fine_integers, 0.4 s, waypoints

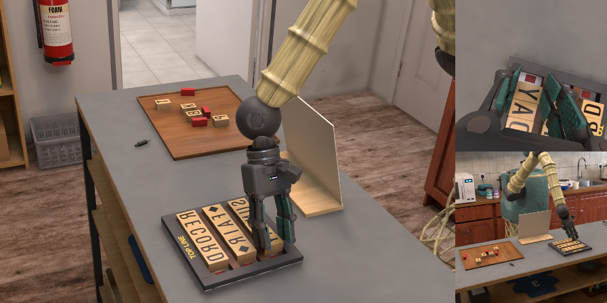R 740 -89 55, 5 41 -91, 99 -10 1, 41. Base. Camera 1303 589 752, -47 -72 -51, -85 53 4
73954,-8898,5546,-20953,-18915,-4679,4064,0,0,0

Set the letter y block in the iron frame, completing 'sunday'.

73926,-9014,5140,-20936,-18884,-4614,5564,-5,1,2
